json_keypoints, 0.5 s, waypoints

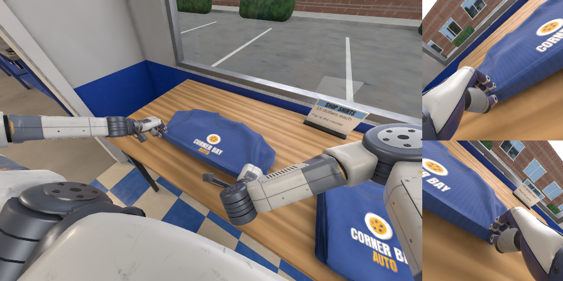R 396 10 28, 25 -4 -97, 96 -15 25, 0, tips 12 51 120, 21 56 124, 2 58 125, -13 52 122, -27 54 109. L 462 449 28, 25 -3 -97, -96 15 -25, 0, tips 16 -45 122, 22 -60 126, 3 -57 125, -13 -53 122, -28 -54 109. Base. Head 24 49. Camera 122 32 531, 60 27 -75, 41 -91 0
{"right": {"points": [365.5, 14.7, 143.8, 385.9, 11.3, 25.2, 405.1, 8.4, 30.2], "thumb": [11.6, 50.8, 119.7], "index": [21.0, 55.9, 124.4], "middle": [2.3, 57.9, 125.3], "ring": [-12.6, 51.8, 121.9], "little": [-27.4, 54.4, 109.3]}, "left": {"points": [431.8, 453.4, 144.4, 452.2, 450.7, 25.8, 471.4, 447.8, 30.8], "thumb": [16.4, -44.6, 122.4], "index": [21.6, -59.6, 125.9], "middle": [3.2, -57.2, 124.9], "ring": [-12.7, -52.7, 121.9], "little": [-28.1, -54.4, 109.4]}, "base": [0.0, 0.0, 0.000], "head": [0.420, 0.850]}

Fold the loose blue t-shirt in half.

{"right": {"points": [358.9, 16.1, 140.2, 371.9, 13.6, 19.3, 409.7, 7.8, 30.0], "thumb": [15.7, 28.0, 125.0], "index": [20.9, 64.5, 125.7], "middle": [3.9, 64.9, 125.6], "ring": [-12.6, 63.2, 121.9], "little": [-27.4, 65.6, 109.3]}, "left": {"points": [424.2, 454.5, 140.4, 437.8, 452.5, 19.5, 475.7, 446.8, 30.5], "thumb": [15.0, -27.6, 124.6], "index": [21.4, -64.6, 125.8], "middle": [4.5, -64.8, 125.2], "ring": [-12.8, -63.7, 120.9], "little": [-28.1, -63.6, 109.4]}, "head": [0.417, 0.849]}
